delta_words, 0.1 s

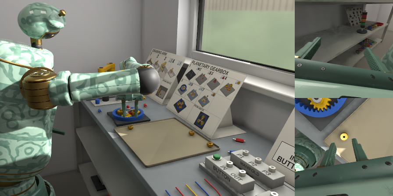R -70 440 1140, 0 100 -1, 100 0 -6, 40. L -478 669 1342, 95 7 -32, -32 25 -91, 110. Base. Camera 1276, 0 30 95, 100 -1 0

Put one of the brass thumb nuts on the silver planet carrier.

R down 7 tipaway 0 L right 0 B500500500
